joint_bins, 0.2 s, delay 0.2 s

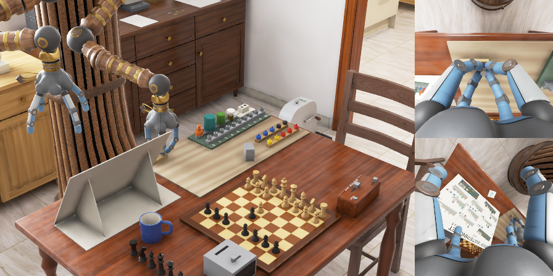R joints 95 78 -90 129 80 -97 -57, 450 -498 1089, 0 0 -100, 0 100 0, 195, tips 0 -110 179, 109 0 179, 0 109 179, -109 0 179. L joints -94 59 108 100 -56 -80 -59, 493 -78 802, 0 0 -100, -71 71 0, 17, tips 0 18 179, 17 0 179, 0 -19 179, -15 0 179. Torso joints 444. Base. Camera 2087 -1455 2042, -61 62 -49, 72 70 -1

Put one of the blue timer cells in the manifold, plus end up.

128 128 128 128 128 128 128 255 128 128 128 128 128 128 128 128 128 128 128 128 128 128 128 128 128 128 128 0 128 129 127 130 128 128 128 128 127 126 128 127 128 128 128 128
